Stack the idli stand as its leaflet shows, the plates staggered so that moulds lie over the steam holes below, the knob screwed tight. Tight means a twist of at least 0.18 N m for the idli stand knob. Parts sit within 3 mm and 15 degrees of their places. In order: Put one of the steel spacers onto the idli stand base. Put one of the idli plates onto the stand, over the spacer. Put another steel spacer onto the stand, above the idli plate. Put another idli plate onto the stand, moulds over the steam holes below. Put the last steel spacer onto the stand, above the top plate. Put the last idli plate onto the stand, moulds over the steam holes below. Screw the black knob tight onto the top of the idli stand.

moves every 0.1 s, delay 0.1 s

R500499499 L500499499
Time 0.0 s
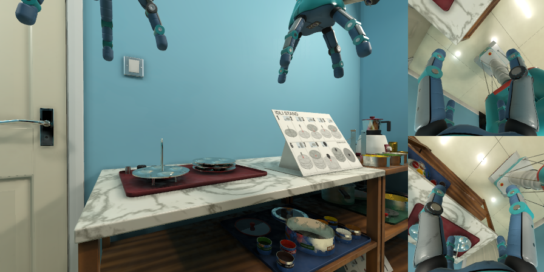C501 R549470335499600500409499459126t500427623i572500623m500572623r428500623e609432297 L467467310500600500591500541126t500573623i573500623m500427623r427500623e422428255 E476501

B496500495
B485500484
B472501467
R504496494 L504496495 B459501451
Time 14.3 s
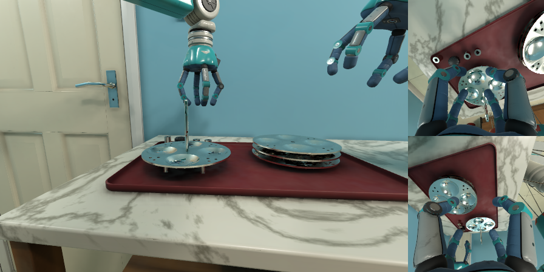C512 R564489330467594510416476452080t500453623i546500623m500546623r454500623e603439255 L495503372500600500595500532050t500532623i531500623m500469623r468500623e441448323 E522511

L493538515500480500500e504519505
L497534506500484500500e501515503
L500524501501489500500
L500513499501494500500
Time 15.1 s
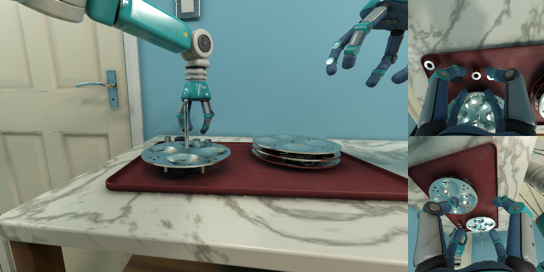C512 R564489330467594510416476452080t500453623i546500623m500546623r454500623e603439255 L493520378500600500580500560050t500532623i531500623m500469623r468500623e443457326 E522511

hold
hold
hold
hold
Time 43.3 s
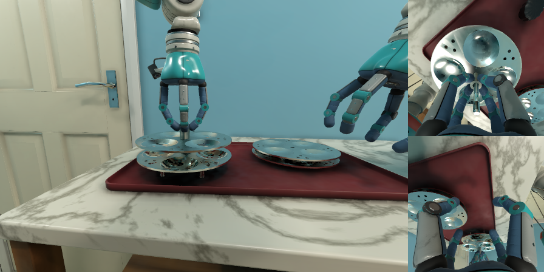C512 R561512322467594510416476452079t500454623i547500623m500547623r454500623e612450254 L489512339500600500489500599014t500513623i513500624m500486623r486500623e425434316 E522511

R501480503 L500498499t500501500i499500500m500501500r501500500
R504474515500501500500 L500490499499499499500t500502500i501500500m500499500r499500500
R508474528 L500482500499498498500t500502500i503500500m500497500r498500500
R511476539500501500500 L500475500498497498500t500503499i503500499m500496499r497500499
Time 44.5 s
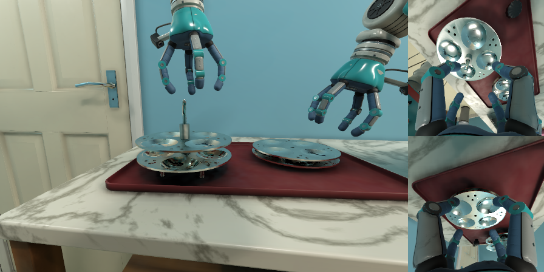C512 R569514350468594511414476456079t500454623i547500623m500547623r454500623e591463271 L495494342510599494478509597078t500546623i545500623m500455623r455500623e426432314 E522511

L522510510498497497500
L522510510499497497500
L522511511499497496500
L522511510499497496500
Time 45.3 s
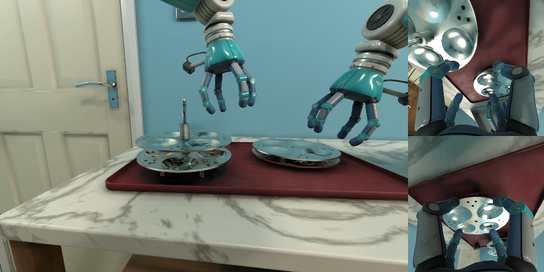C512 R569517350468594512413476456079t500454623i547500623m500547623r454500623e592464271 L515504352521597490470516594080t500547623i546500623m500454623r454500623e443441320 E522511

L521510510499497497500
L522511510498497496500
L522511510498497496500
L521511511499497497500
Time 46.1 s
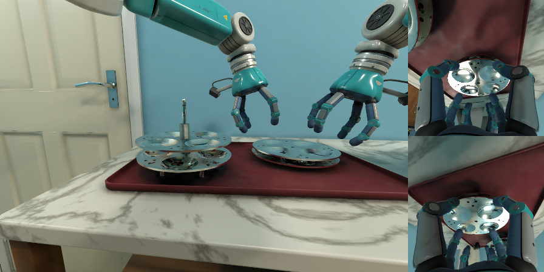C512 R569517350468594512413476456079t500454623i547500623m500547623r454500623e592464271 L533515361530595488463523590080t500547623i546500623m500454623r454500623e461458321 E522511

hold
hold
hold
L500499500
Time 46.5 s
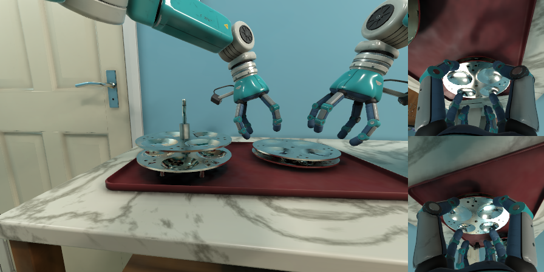C512 R569517350468594512413476456079t500454623i547500623m500547623r454500623e592464271 L534518362532594488462524589080t500547623i546500623m500454623r454500623e461459322 E522511

hold
hold
hold
R500504499 L499504499
R500510499 L499509500
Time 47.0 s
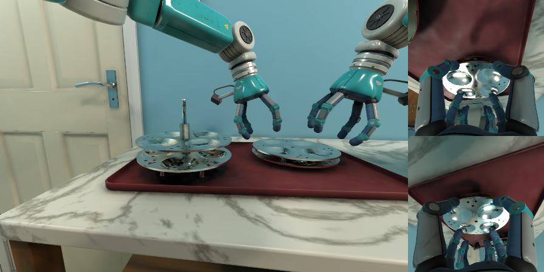C512 R569517350468594512413476456079t500454623i547500623m500547623r454500623e592464271 L534518362532594488462524589080t500547623i546500623m500454623r454500623e462460322 E522511

R500515499 L500513501
R499514499 L501513500
R499511499 L501511498
R498506500 L501507498
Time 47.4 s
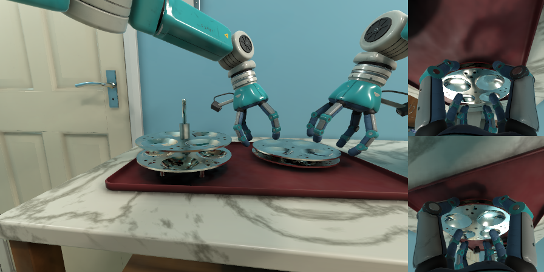C512 R569523350468594512413476456079t500454623i547500623m500547623r454500623e593467271 L534523362532594488462524589080t500547623i546500623m500454623r454500623e462463322 E522511

R496503500 L504503498
R494500501 L506500497
R493499502 L507498496
R493498502 L507497496
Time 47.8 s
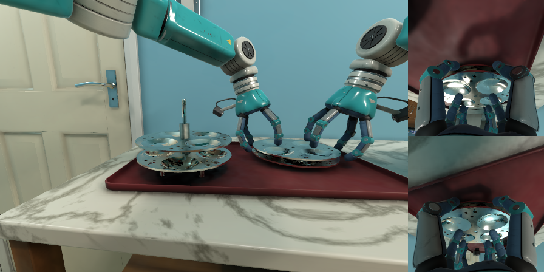C512 R568525350468594512413476456079t500454623i547500623m500547623r454500623e592469272 L535526362532594488462524589080t500547623i546500623m500454623r454500623e463464322 E522511

R493498501 L506498497
R495498501 L505498497
R495498501 L504498497t500499500
R495498500t500500501i498500501 L503498497t500498500
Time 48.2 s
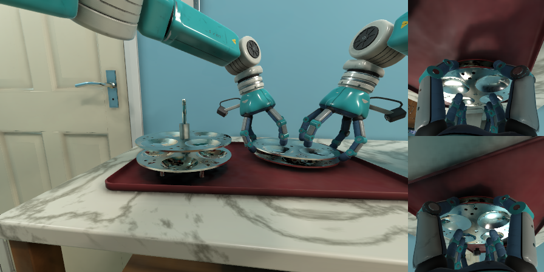C512 R565526351468594512413476456080t500453623i548500623m500547623r454500623e590469273 L538526361532594488462524589081t500548623i548500623m500454623r454500623e466465321 E522511

R497498500
Ri495500501 Lt500497500
Ri497500500m500498500r502500500 Li498500500
Rt500508499i489500499m500489499r511500499 Lt500497500
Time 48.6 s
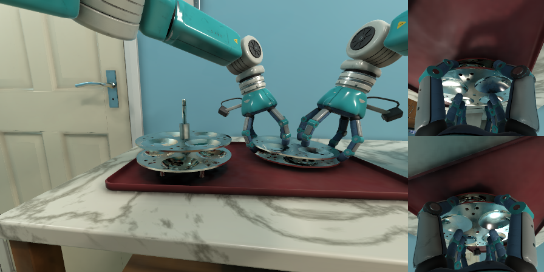C512 R564525352468594512413476456081t500452624i550500624m500547623r454500623e589469273 L538526361532594489462524589081t500548623i548500623m500454623r454500623e466465321 E522511

R499497499t500514498i479500498m500480497r520500497 L501497499t500497500
R498491498500502500500t500514498i479500498m500482497r518500497 L501492499500502500500
R498484498500503500500t500501500i499500500m500500501r499500500 L500484500500503500500t500497500
R494473496500505500500t500491501i513500501m500515502r485500502 L498474499500505500500
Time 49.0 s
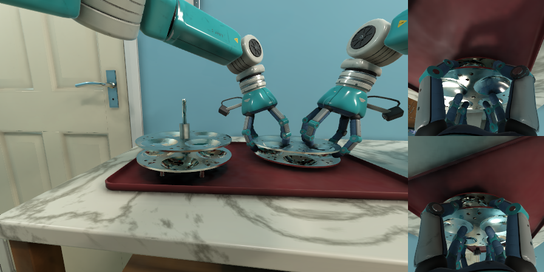C512 R564524351468594512413476457056t500462622i537500623m500531621r470500621e589468273 L539525361532594488463524590081t500547623i547500623m500453623r454500623e467465320 E522511

R490465494500506500500 L495466498500507500500
R484463492500507500500 L487463498500507500500r499500500
R476465490500508500500 L479465497500508500500i500500501
R468472487500510500500e498470493 L472472496500510500500i501500500
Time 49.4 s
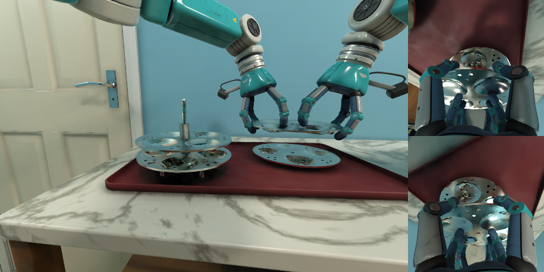C512 R560512350469594515410476465078t500453623i549500624m500544623r456500623e591460271 L536512361531594485470524592079t500546623i546500623m500453623r454500623e466460320 E522511

R464478485500511500500t500503500i496500500m500497500r503500500e496471492 L468477495500512500500
R461482485500510500500t500507499i491500499m500491499r508500499 L465482494500511501500
R460485486500509500500t500507499i490500499m500491499r509500499 L464485493500509501500t500501500
R458486486500508500500t500506499 L463486493500508500500i499500500
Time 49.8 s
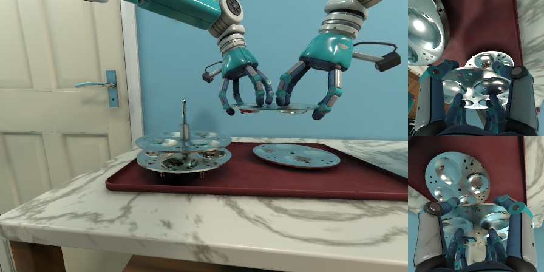C512 R546503344472594519405476478074t500455623i547500623m500542623r458500623e589448267 L523503359528594481485524596078t500545623i547500623m500453623r453500623e453452322 E522511

R457485485500508500500t500505500m500496500r504500500 L463486492500508500500
R458485485500508500500 L463486492500508500500e467486498
R458486486500508500500i499500500m500499500r501500500 L464486492500508500500
R458486486500508500500m500501500r499500500 L464486492500508500500
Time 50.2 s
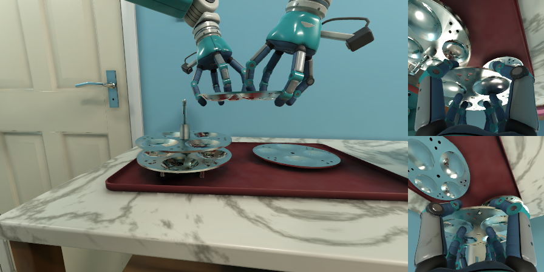C512 R528497338474594522403476490062t500460623i540500623m500535622r465500622e582440266 L507498356526594478497524597080t500546623i547500623m500453623r454500623e437446322 E522511

R458486486500509500500t500501500 L464486492500509500500
R458486486500509500500 L464485492500509501500
R459488487500508500500i501500500r499500500 L464487492500508501500
R464496488500508500500m500501500 L469496493500508500500i498500500
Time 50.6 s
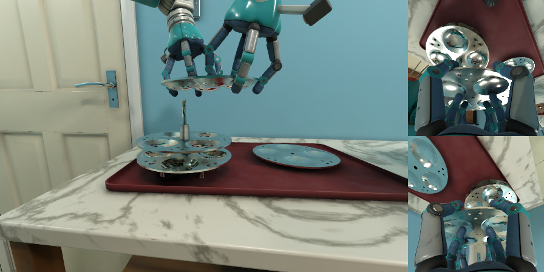C512 R510492333477594525403476503062t500461623i540500623m500536622r464500623e570433265 L492492353523594475509524597080t500546623i547500623m500453623r453500623e424442320 E522511

R470505490500508500500 L477505495500509500500
R482510493500507500500 L487510497500507501500
R493510497r499500500 L496510499500504500500
R499507498500502500500 L500507499
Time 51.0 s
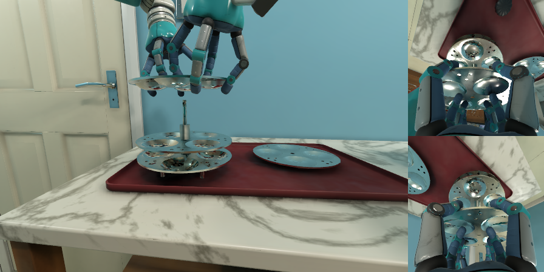C512 R498493329480594528404476514063t500461623i541500623m500537622r464500623e559431264 L482494351520594472520524595080t500546623i547500623m500453623r453500623e416443319 E522511

R500503499t500499500 L501503499500501500500
R499500499 L500500499
hold
Rt500501500
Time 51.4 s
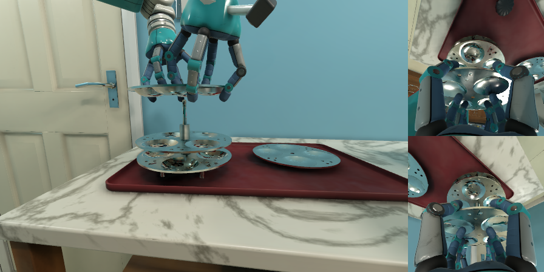C512 R497496329481594528404476516064t500460623i541500623m500537622r463500622e559431264 L482496351519594472522524595080t500546623i547500623m500453623r453500623e416444320 E522511

hold
hold
R502500500m500501501 L501501499500499500500
R504503501500499500500 L503504500
R504505501 L503505500
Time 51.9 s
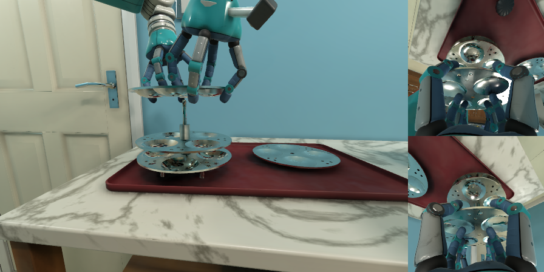C512 R498496329481594528404476515064t500460623i541500623m500538623r463500622e559431265 L482497351520594472521524595080t500546623i547500623m500453623r453500623e416444320 E522511

R502506500 L502505500
R500506499 L500505499500499500500t500501500
R500506499 L500506499
R500506499 L500506499
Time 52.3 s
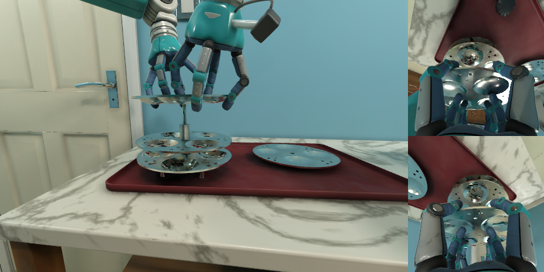C512 R499500329480594528404476515064t500460623i541500623m500538623r463500622e560432265 L483500351520594472520524595080t500547623i547500623m500453623r453500623e417445320 E522511

R500505499 L500505499
R499503499 L499503499
R499500499
hold
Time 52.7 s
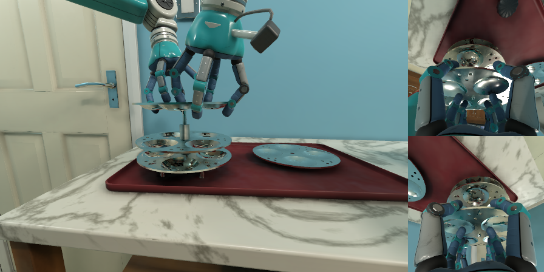C512 R499502329480594528404476515065t500460623i541500623m500538623r463500622e560433266 L483502351520594472520524595080t500547623i547500623m500453623r453500623e416447321 E522511

hold
R500503499501500500500t500499500i501500501m500501500r499500501 L500504499t500501500i500500499m500498500r498500500
R499509499502500501500t500496500i503500501m500505500r494500501 L500510498499500499500i501500499
R500516498502500501500t500493500i506500500m500509500r490500500 L499516499498500499500t500501500i501500500
R501518498502500501500t500493500i506500500m500510500r490500500 L499518501498500499500t500501500i501500500
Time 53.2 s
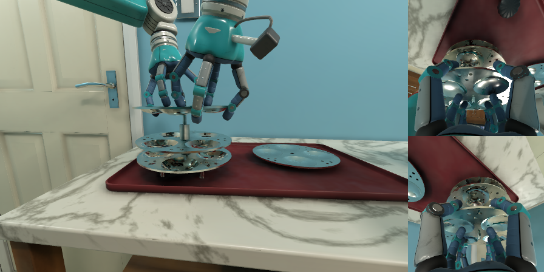C512 R498504329480594529404475514067t500459623i543500623m500539623r461500623e560434266 L483505351520594471521525595082t500548623i547500623m500452623r452500623e416448321 E522511

R501515498t500494500m500507500 L499516501499500499500e502506503
R500510498t500497500i503500500 L499510500
R501505496t500499500 L498504501
R503501494 L496501504
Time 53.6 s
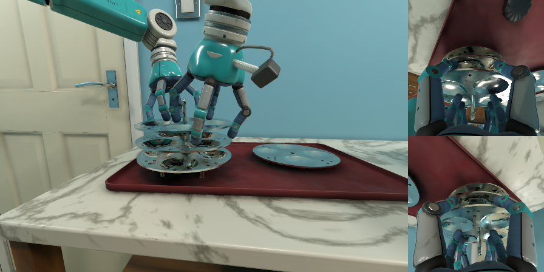C512 R499511329479593531405474514084t500451623i548500623m500548623r452500623e560435267 L483511351521593469521526594084t500549623i548500623m500452623r452500623e416450322 E522511

R505498492i500500499 L495498507
R506496491i499500500 L494495507
R505490491 L495490506
R504485493 L495485506
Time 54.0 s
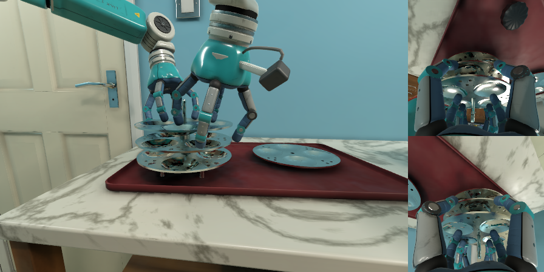C512 R501511326479593531405474514084t500451623i549500623m500549623r452500623e562433266 L481512354521593469521526594084t500549623i548500623m500452623r452500623e416451323 E522511

R502481495 L497481504
R501481497 L498481501
R500486498 L499486500
R500493499 L500492499
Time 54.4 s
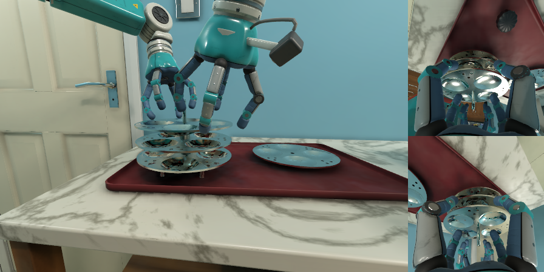C512 R502504324479593531404474514084t500451623i548500623m500549623r452500623e564429263 L479505356521593469521526594084t500549623i548500623m500452623r452500623e416449322 E522511

hold
hold
R500498499
hold
R501499499r501500500 L499499500t500496500i495500500m500504500r505500500
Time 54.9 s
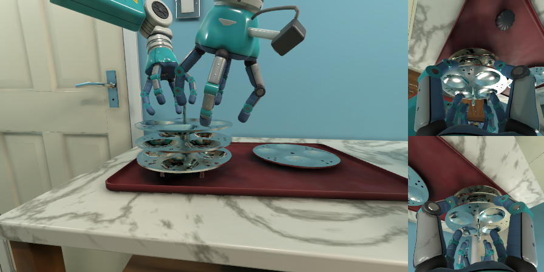C512 R502503324479593531405474514084t500451623i548500623m500549623r452500623e565429263 L479503356521593469521526594084t500549623i548500623m500452623r452500623e417449322 E522511

R508501499500497500500t500507499i490500499m500490499r510500499 L497501507501499501500t500488500i487500500m500512500r512500500
R517503499500494500500t500502500i499500500m500498500r502500500 L496504514503497503500t500488500m500512500r512500500
R529505499499491499500t500510500i486500499m500486499r513500499 L494507523506494505500t500488500i488500500m500512500r512500500
R538507498499488499500t500498500i503500500m500503500r497500500 L492508530508493506500t500497500i496500500m500505500r505500500
